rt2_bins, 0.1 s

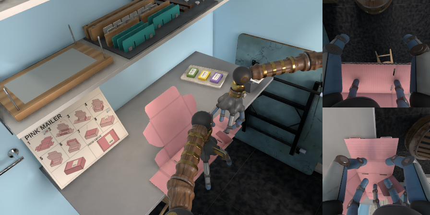R 696 -206 948, 11 30 -95, -67 73 15, 81, tips 0 -50 179, 49 0 179, -1 50 179, -50 0 179. L 644 28 921, -2 -1 -100, -69 73 1, 194, tips 0 109 179, 110 0 179, -2 -104 181, -108 -2 180. Base. Camera 219 594 1940, 56 -49 -67, -73 -67 -13

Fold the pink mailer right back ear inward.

0 128 128 128 128 128 128 149 128 128 128 128 128 128 128 128 128 128 128 128 128 128 128 128 128 128 22 128 128 128 128 128 128 129 127 128 128 128 128 128 128 128
